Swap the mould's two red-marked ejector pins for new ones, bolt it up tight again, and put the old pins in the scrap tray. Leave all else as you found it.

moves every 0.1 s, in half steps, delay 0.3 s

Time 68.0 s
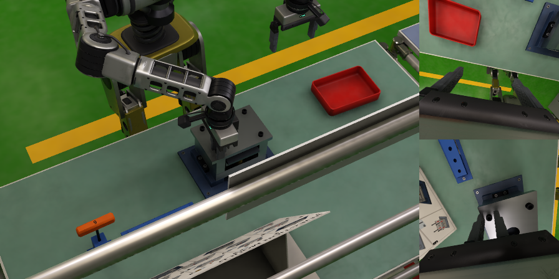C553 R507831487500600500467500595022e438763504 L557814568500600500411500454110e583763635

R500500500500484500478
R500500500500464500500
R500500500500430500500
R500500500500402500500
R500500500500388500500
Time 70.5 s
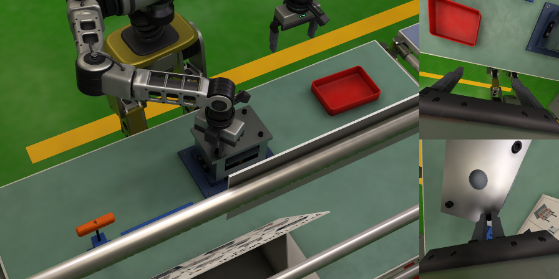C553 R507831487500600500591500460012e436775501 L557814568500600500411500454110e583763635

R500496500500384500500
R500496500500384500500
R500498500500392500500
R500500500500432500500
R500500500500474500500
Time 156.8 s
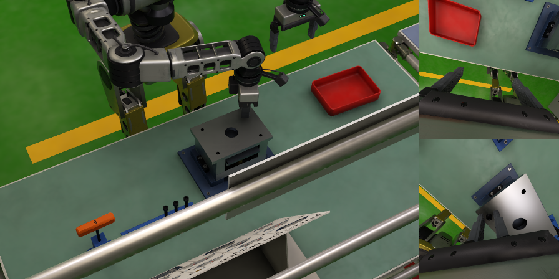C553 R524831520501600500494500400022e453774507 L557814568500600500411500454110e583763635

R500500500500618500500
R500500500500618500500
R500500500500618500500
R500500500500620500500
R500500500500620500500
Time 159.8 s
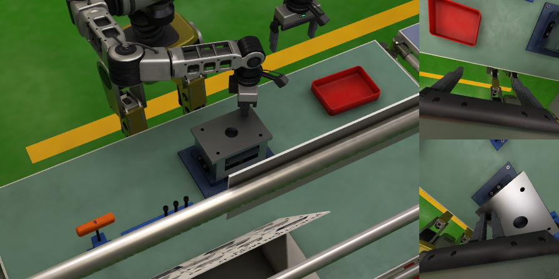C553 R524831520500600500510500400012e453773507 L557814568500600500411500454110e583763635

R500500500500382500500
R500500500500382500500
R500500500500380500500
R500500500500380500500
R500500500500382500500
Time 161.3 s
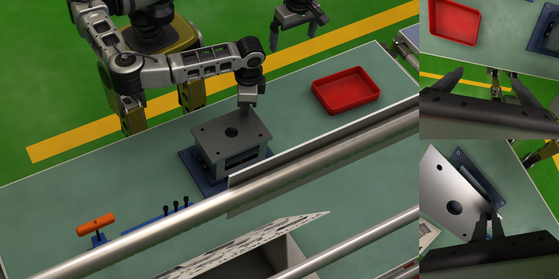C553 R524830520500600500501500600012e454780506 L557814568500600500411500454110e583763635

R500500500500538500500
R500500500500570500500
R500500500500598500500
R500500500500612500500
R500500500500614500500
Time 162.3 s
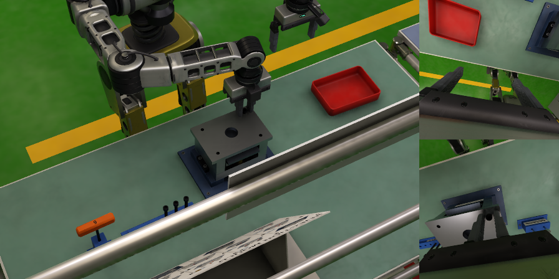C553 R524830520500600500593500536022e454779506 L557814568500600500411500454110e583763635

R500500500500616500500
R500500500500616500500
R500500500500614500500
R500500500500614500500
R500500500500616500500
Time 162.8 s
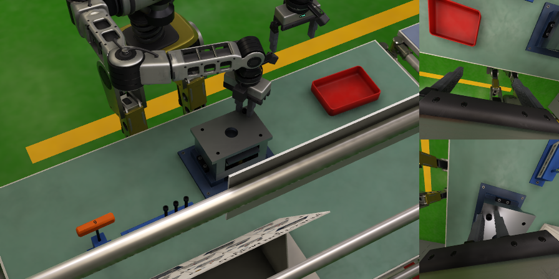C553 R524830520500600500577500436022e453776507 L557814568500600500411500454110e583763635

R500500500500616500500e500484503
R500500500498614499500
R500500500498614499500
R500500500500616500500
R500500500500616500500
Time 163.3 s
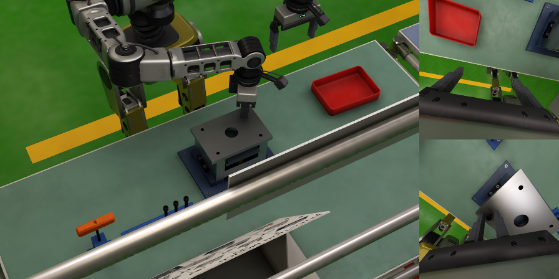C553 R524830520500600500483500402022e453774507 L557814568500600500411500454110e583763635

R500502500500614500500
R500500500500614500500
R500500500500616500500
R500500500500616500500
R500500500500614500500
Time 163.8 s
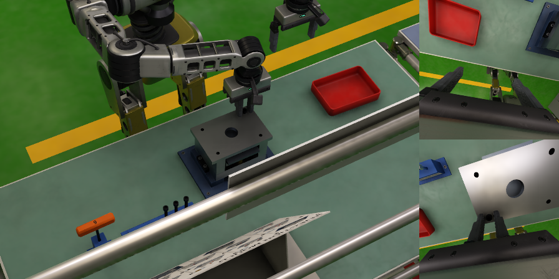C553 R524831520500600500406500466022e453771508 L557814568500600500411500454110e583763635

R500500500500614500500e499478507
R500500500500608500500
R500500500500568500500
R500500500500526500500
hold
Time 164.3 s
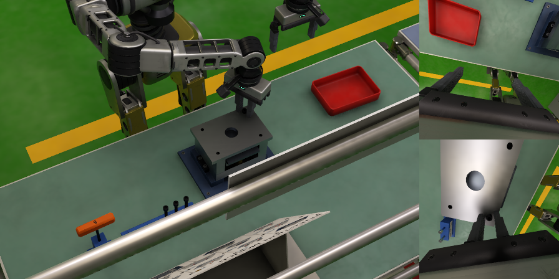C553 R524831520500600500418500557022e454767509 L557814568500600500411500454110e583763635

hold
R500500500500484500478
R500500500500464500500
R500500500500430500500
R500500500500402500500
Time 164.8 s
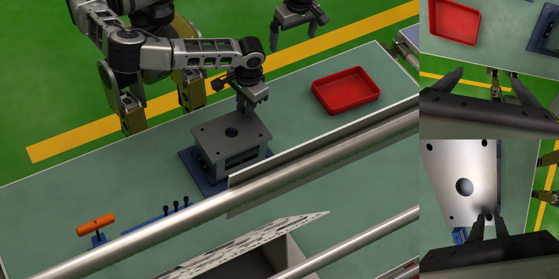C553 R524831520500600500438500578022e454765510 L557814568500600500411500454110e583763635

R500500500500388500500
R500500500500386500500
R500500500500384500500
R500500500500384500500
R500500500500384500500
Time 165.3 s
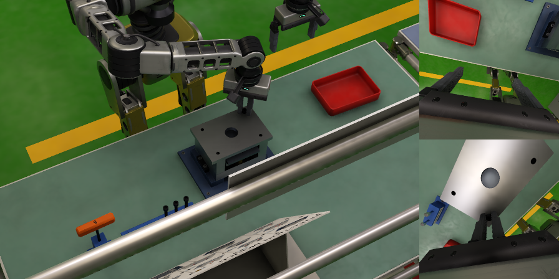C553 R524831520500600500401500513012e454768509 L557814568500600500411500454110e583763635

R500500500500386500500
R500500500500386500500
R500500500500384500500
R500500500500384500500
R500500500499386502500
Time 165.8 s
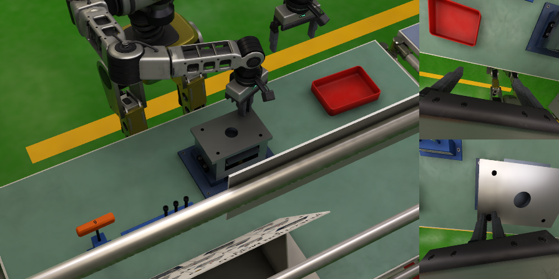C553 R524831520501600500440500420012e453772507 L557814568500600500411500454110e583763635

R500500500499386502500
R500500500500384500500e498504499
R500500500500384500500
R500500500500386500500
R500500500500386500500
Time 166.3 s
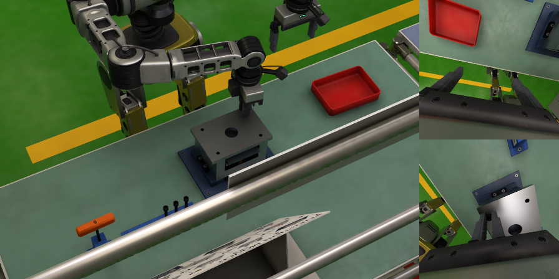C553 R524831520500600500540500408012e453775507 L557814568500600500411500454110e583763635

R500500500500384500500
R500500500500384500500
R500500500500386500500
R500498500500386500500
R500498500499384502500
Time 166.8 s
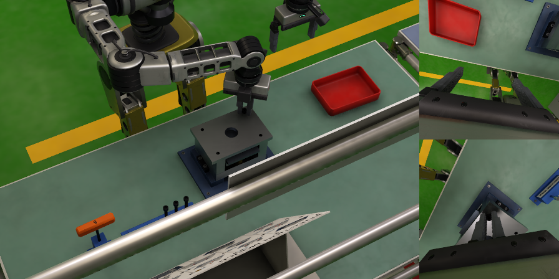C553 R524831520501600500599499490012e453777506 L557814568500600500411500454110e583763635

R500496500499384502500
R500496500500384500500
R500494500500386500500
R500496500500394500500
R500500500499432502500
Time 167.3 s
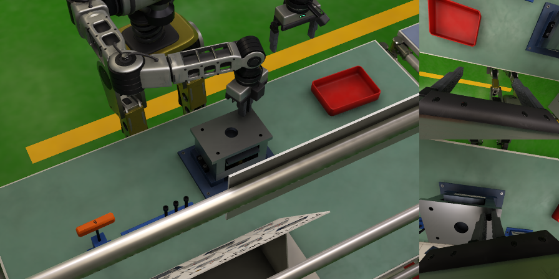C553 R524830520500600500558500581012e454779506 L557814568500600500411500454110e583763635

R500500500500474500500
R500500500
R500500500500500500500
R500498500500502500500
R500486500500520500500e499484502
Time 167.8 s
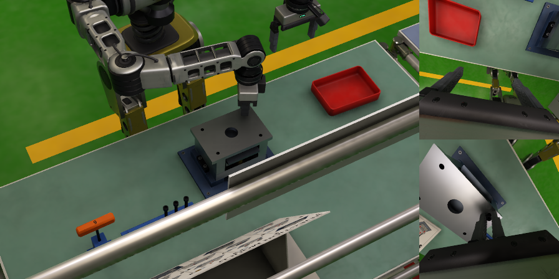C553 R524830520501600500500500600012e454780506 L557814568500600500411500454110e583763635

R500472500500542500500
R500460500500568500500
R500454500500588500500
R500450500500596500500
R499450502500598500500
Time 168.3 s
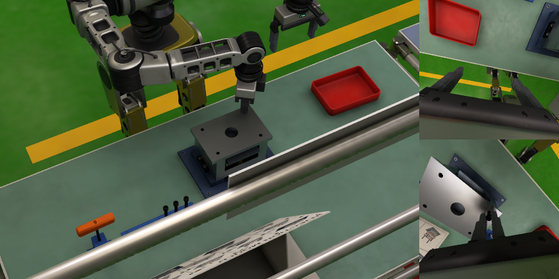C553 R524826520501600500521500598012e453777506 L557814568500600500411500454110e583763635

R502448501500598500500
R498446499500598500500
R484454482500598500500
R468468463500598500500
R455486445501598498500e451482483
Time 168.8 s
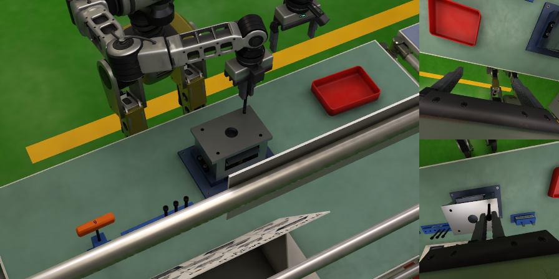C553 R524812520500600500589500546012e454770508 L557814568500600500411500454110e583763635

R448502437500598500500
R445508434500598500500
R444508436500598500500
R445508434500598500500
R445508434500598500500
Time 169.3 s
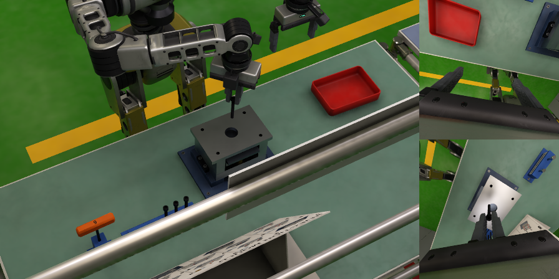C553 R514807508500600500591500459012e445764506 L557814568500600500411500454110e583763635

R445508434500600500500
R445508434500598500500
R444508433499598502500
R444508433499598502500e460496498
R445508434500598500500
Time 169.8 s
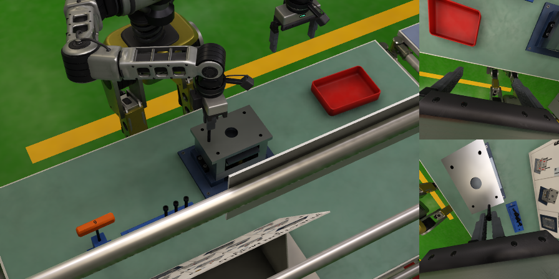C553 R499810490501600500523500403012e430765502 L557814568500600500411500454110e583763635

R445508434500598500500
R445508434500598500500
R445508434499598502500
R445508434499598502500
R447510436500598500500
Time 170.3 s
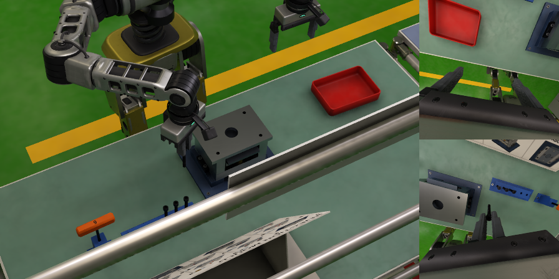C553 R485812473500600500438500422012e420766501 L557814568500600500411500454110e583763635

R450524441500598500500
R457542449499598502500e487512500
R471562466499598502500e493516496
R486572483500598500500
R495572493500596500500
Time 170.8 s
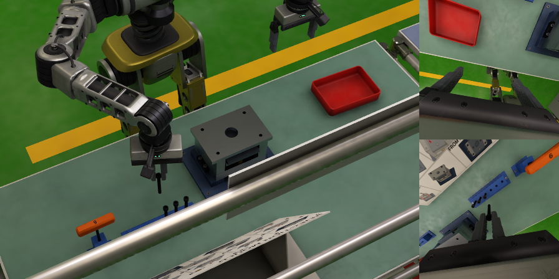C553 R471816456500600500400500501012e415768501 L557814568500600500411500454110e583763635

R498562499499594502500
R500546500499578502500
R502530501498558499500
R500516500498532499500
hold
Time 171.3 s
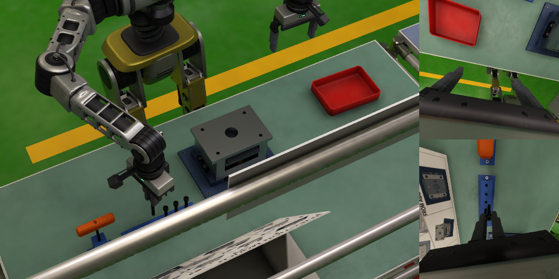C553 R468834453499600500436499577012e413774500 L557814568500600500411500454110e583763635

hold
R502498501
hold
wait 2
R501502498
R504504495
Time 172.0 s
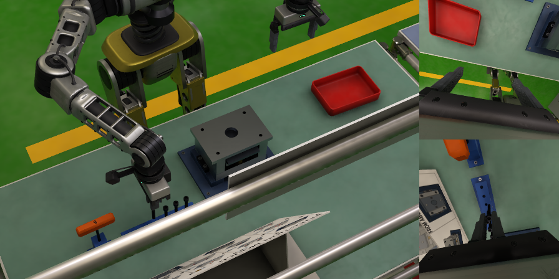C553 R468837453500600500453500588012e413775499 L557814568500600500411500454110e583763635

R505506494
R505506491
R505506491
R505508494
R503510497
R500510500
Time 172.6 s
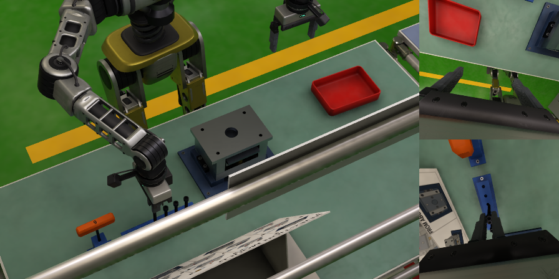C553 R469838451500600500453500588012e415776499 L557814568500600500411500454110e583763635

R500510500
R500510500
R500510500
R500510500
R500512500
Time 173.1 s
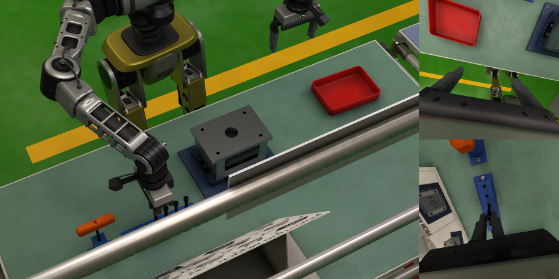C553 R469840451500600500453500588012e416777499 L557814568500600500411500454110e583763635

R500512500
R500510500
R500506500
hold
hold
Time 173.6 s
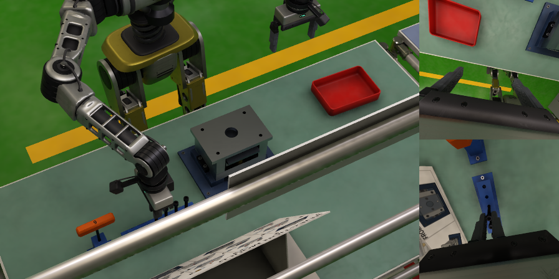C553 R469843451500600500453500588012e416778499 L557814568500600500411500454110e583763635

R500500500500500500510
hold
hold
hold
hold
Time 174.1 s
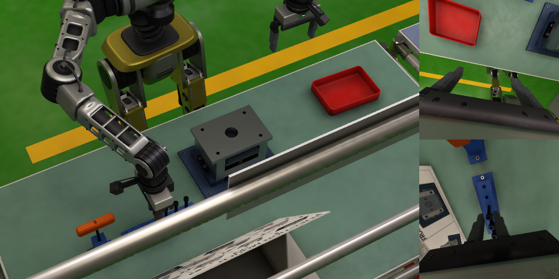C553 R469844451500600500453500588022e416779499 L557814568500600500411500454110e583763635

hold
hold
R500484500
R500466500500498500500
R502446501501482498500
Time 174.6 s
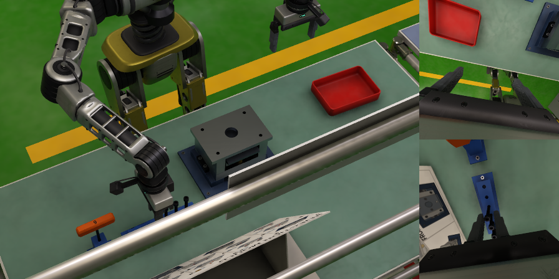C553 R469844451500600500453500588022e416779499 L557814568500600500411500454110e583763635

R503436505500460500500
R514428517500434500500
R527430533502416501500
R543446548502408501500e513472506
R553468559500406500495e515478504
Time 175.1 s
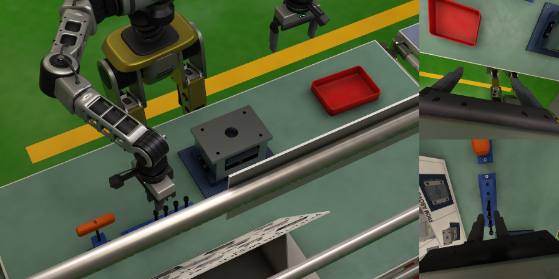C553 R470832451500600499436501577022e416775499 L557814568500600500411500454110e583763635

R559484567500404500500e516488503
R561494568500404500494e523494501
R561498568500406500500
R561500568501406498497
R559500570503406500500
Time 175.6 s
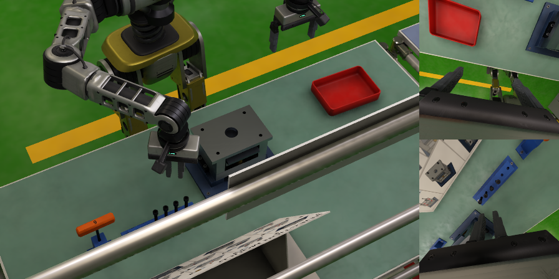C553 R483821466500600500400500502014e419769500 L557814568500600500411500454110e583763635

R559500570502406501500
R561498568500406500500
R561498568501406498496
R559498570501406498500
R558500568500406500495e552496512
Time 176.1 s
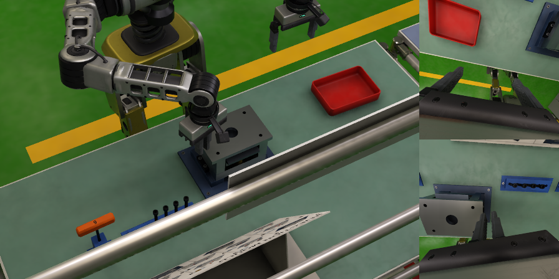C553 R499821484500600500434500425011e428769501 L557814568500600500411500454110e583763635

R553506559500406500500
R540516546500410500500
R522524526501426498500
R510524510501446498500
R503516503500470500500
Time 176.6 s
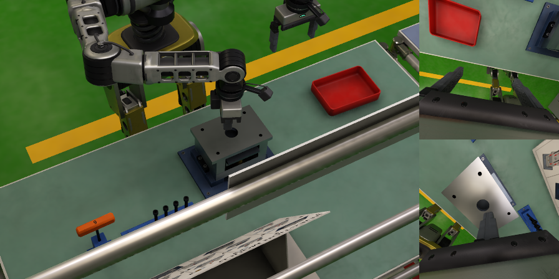C553 R514822501500600500515500401000e441769503 L557814568500600500411500454110e583763635

hold
hold
hold
hold
hold
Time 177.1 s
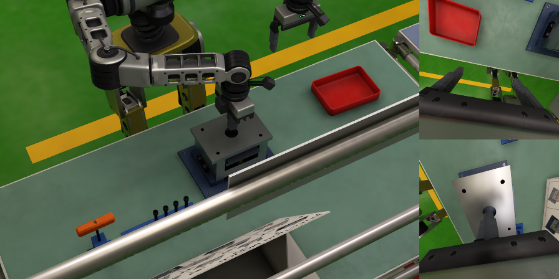C553 R516826504500600500547500412000e444772503 L557814568500600500411500454110e583763635

R498512499
R498526499
R498530499
R498522499
R500520500
R500518500
R500512500
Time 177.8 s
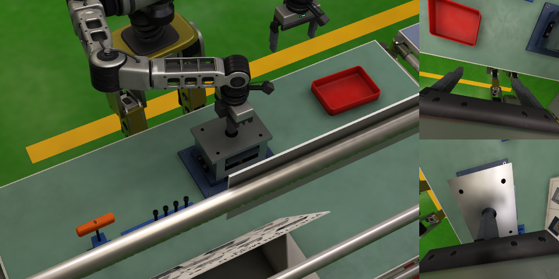C553 R515829503500600500547500411000e443774503 L557814568500600500411500454110e583763635

R500504500500500500513
hold
hold
hold
hold
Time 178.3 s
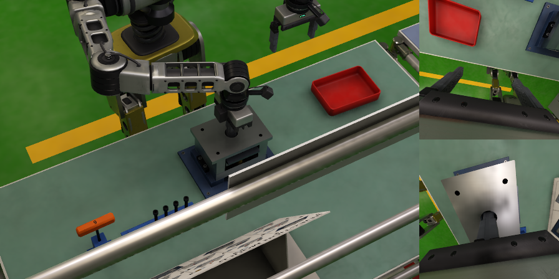C553 R515834503500600500546500411006e443776503 L557814568500600500411500454110e583763635

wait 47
R500486500
R500474500
R500460500
R500452500
R502464501
R502480501
hold
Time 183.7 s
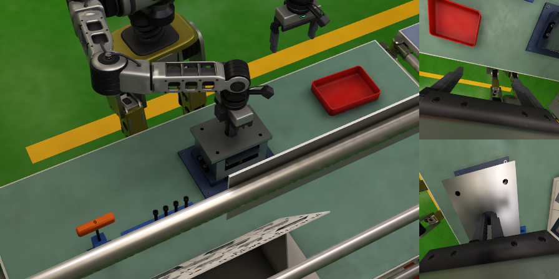C553 R515832503499600500546501411010e443775503 L557814567500600500411500454110e583763635

hold
hold
R478488498
R455488489
R428488480
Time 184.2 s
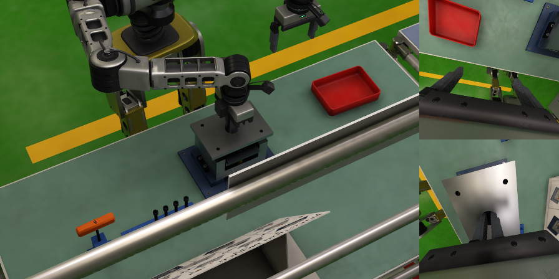C553 R515828503500600500547500411010e443773503 L557814568500600500411500454110e583763635

R414486476
R405486474
R405486474e407494496
R405488474e408498502
R405488474e408500507
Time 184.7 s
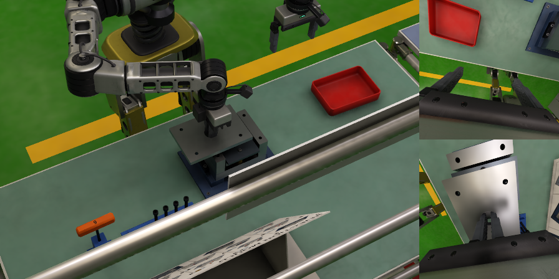C553 R502828499500600500547500412010e430774500 L557814568500600500411500454110e583763635

R405492474
R405496474
R407506475502500501500
R409514475
R413524477
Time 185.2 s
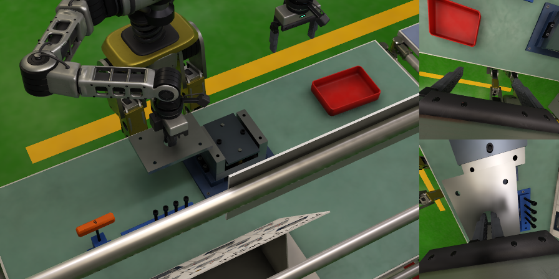C553 R475828491500600500547500412010e405775501 L557814568500600500411500454110e583763635

R414528476
R415532477
R415532477
R417532478500500500500
R417532478
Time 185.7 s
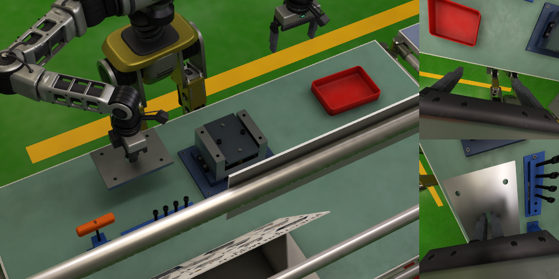C553 R451836484500600500547500412010e385781508 L557814568500600500411500454110e583763635

R415532477
R418532477
R428530480
R445530485
R468530492
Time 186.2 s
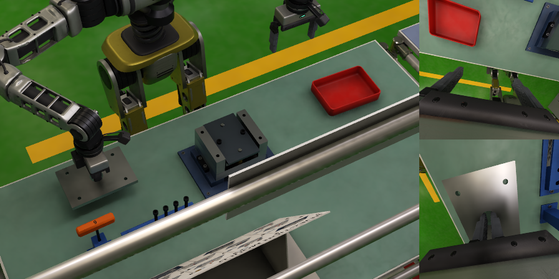C553 R428848477500600500547500412010e370786518 L557814568500600500411500454110e583763635

R487530497
R499522502
R500512503
R502504501
R502502501
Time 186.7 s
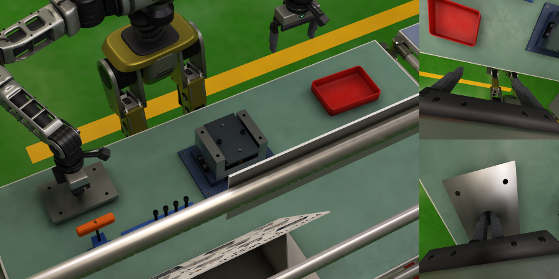C553 R417860474500600501547501412009e366788522 L557814568500600500411500454110e583763635

R502502501
hold
R502502501500500500495
R502502501500500500495
R502502501500500500495
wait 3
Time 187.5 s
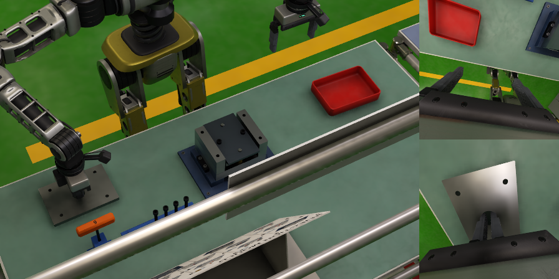C553 R417862474500600500547500412009e366789521 L557814568500600500411500454110e583763635

hold
hold
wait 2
R499502502
hold
hold
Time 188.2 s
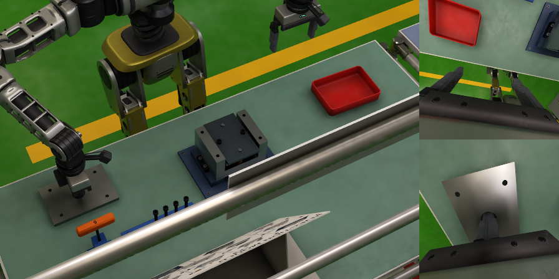C553 R418862474500600500547500412000e366789521 L557814568500600500411500454110e583763635

R499478502
R500454500500504500500
R501424498500516500500
R500404500500530500500
R500390500500548500500
R503388497500562500500
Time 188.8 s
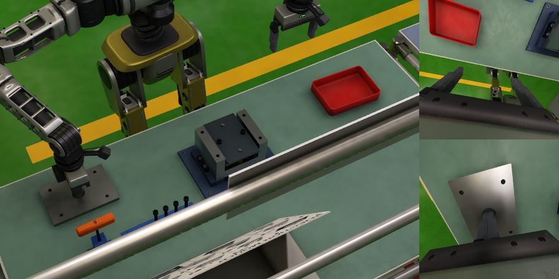C553 R418856474500600500545500411000e366788522 L557814568500600500411500454110e583763635

R510390482502568501500
R516400461502570501508e538470464 Le500502500
R530428432502572501500
R541456409500572500540
R547482399500570500538
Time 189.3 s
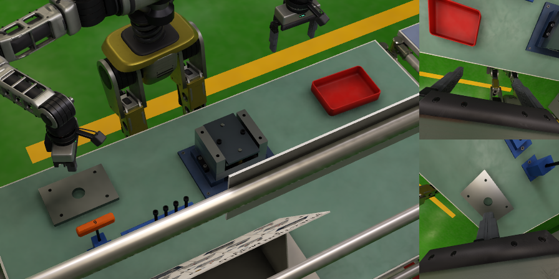C553 R419827472500600500496500400000e366785522 L557814568500600500411500454110e583763635

R547492396499570502540
R546498403499568502500
R541500412499564502536
R529512433497554500500
R517524460497542500500
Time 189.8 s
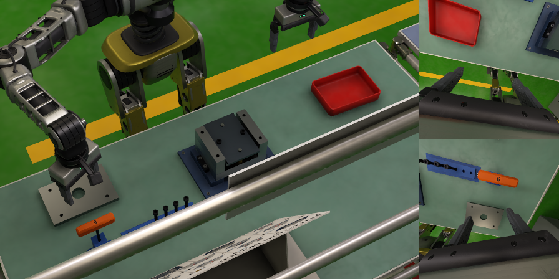C553 R430818448500600501436501423076e387777507 L557814568500600500411500454110e583763635

R505524481499524502500
hold
hold
R500500500497500500500
hold
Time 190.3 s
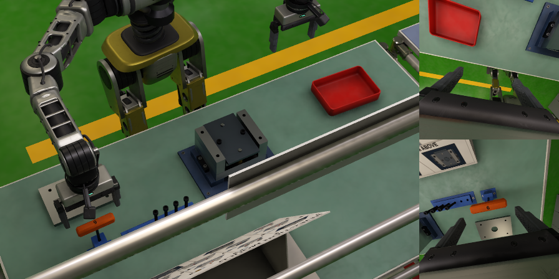C553 R435821436500600501412501453110e405776500 L557814568500600500411500454110e583763635

R500500500500500500500
hold
hold
R504514495
R506528489
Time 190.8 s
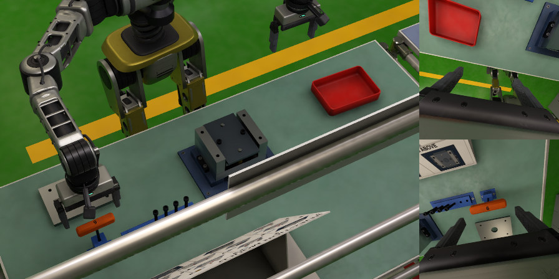C553 R435821436500600500412500453110e405776500 L557814568500600500411500454110e583763635

R507538488
R506538489500498500496
R502538494
R503534497
R501530498
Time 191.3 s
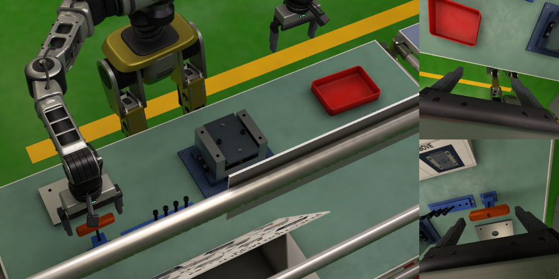C553 R436827434500600501412500453109e407779500 L557814568500600500411500454110e583763635

R500526500
R499516502
R500506500498500499497
hold
hold
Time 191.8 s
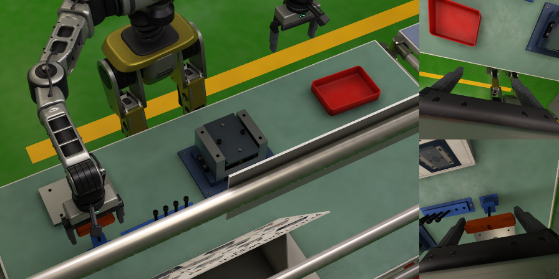C553 R437835433500600500412500452106e408782499 L557814568500600500411500454110e583763635

hold
R500500500500500500460
R500500500500500500460
R500500500500500500490
R500500500500500500490
R500500500500500500490
